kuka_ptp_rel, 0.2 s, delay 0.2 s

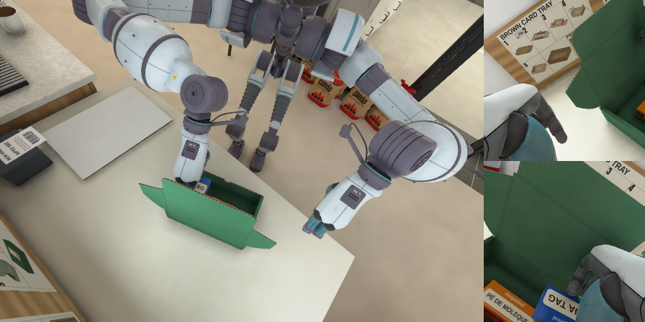R joints 143 41 -97 112 68 -76 73, 769 -75 132, -1 0 -100, 100 2 -1, 29, tips 24 24 134, 24 91 135, 9 56 80. L joints 117 57 -57 109 74 -83 30, 766 250 197, 0 -1 -100, -95 31 0, 19, tips 21 -31 153, 23 -85 155, 9 -54 93. Torso joints 268. Base. Camera 1017 53 740, -52 -4 -85, -33 93 16

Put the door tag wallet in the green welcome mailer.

R: PTP_REL {A1 -1.40, A2 -2.81, A3 -0.92, A4 -0.97, A5 -1.92, A6 -0.13, A7 3.28}
R: GRIP(13.3)
L: PTP_REL {A1 0.25, A2 -0.19, A3 0.01, A4 -0.09, A5 0.00, A6 -0.24, A7 0.05}
SET_torso({t1 -1.7})
